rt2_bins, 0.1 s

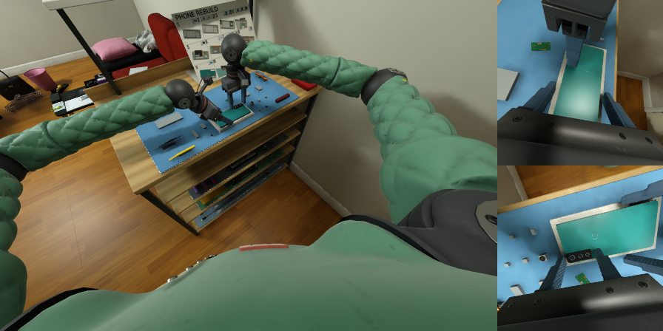R 759 -122 47, 0 0 -100, -41 91 0, 55. L 699 -51 40, 28 -61 -74, -91 -41 0, 87. Base. Camera 132 -17 506, 53 -13 -83, -24 -97 0

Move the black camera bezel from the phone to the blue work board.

0 128 128 128 128 128 128 127 128 128 128 128 128 128 63 128 128 128
